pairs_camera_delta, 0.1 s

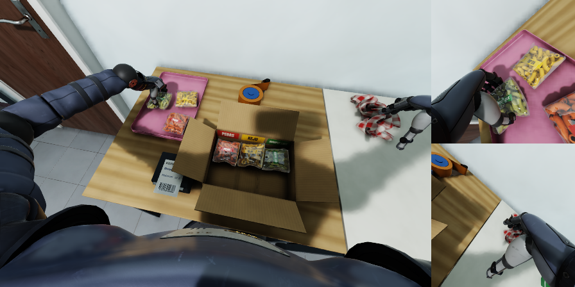R 493 -45 475, 0 50 87, 12 -86 50, 96, tips 15 -12 123, 21 106 124, 4 106 125, -13 107 122, -28 104 102. L -244 -199 755, 0 50 87, -24 84 -48, 64, tips 16 -10 124, 21 -88 125, 4 -90 125, -13 -87 121, -28 -87 109. Base. Head 7 60. Camera 607, 0 -50 -87

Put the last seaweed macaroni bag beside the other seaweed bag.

R: position x=+0 y=+0 z=+0 | L: position x=+1 y=-22 z=-38 grip=-16 thumb thumb_x=-1 thumb_y=-3 thumb_z=+0 index index_x=+0 index_y=+2 index_z=+0 middle middle_x=+0 middle_y=+2 middle_z=+0 ring ring_x=+0 ring_y=+4 ring_z=+0 little little_x=+0 little_y=+3 little_z=+0 | base forward=+0 left=+0 turn_left=+0.0
